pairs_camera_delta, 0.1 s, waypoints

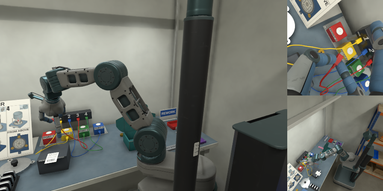R -464 125 855, -35 68 65, 75 -21 63, 5, tips 0 -10 155, 97 0 156, 0 15 158, -98 0 156. Base. Camera 543, 0 -96 -27

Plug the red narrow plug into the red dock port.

position x=-45 y=+16 z=+23 rotation rx=+2.0 ry=+12.4 rz=+7.4 grip=-5 thumb thumb_x=+0 thumb_y=+32 thumb_z=-26 index index_x=+0 index_y=+0 index_z=+0 middle middle_x=+0 middle_y=-50 middle_z=-48 ring ring_x=+0 ring_y=+0 ring_z=+0 | base forward=+0 left=+0 turn_left=+0.0
